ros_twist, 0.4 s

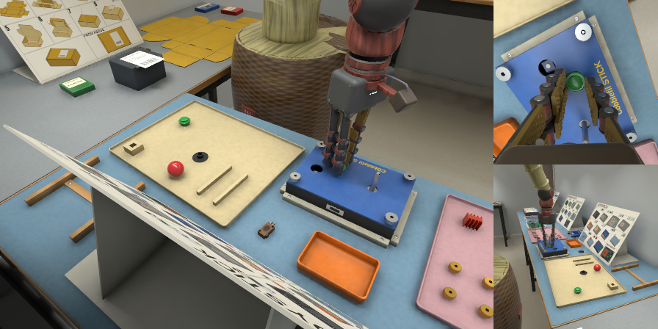R 323 390 68, 0 -1 -100, -98 21 0, 25. Camera 764 599 457, -51 -55 -66, -72 69 -1

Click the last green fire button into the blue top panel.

twist: {linear: {x: 0.028, y: -0.106, z: 0.059}, angular: {x: 0.01, y: 0.00, z: 0.06}}
gripper: {position: 0.025}
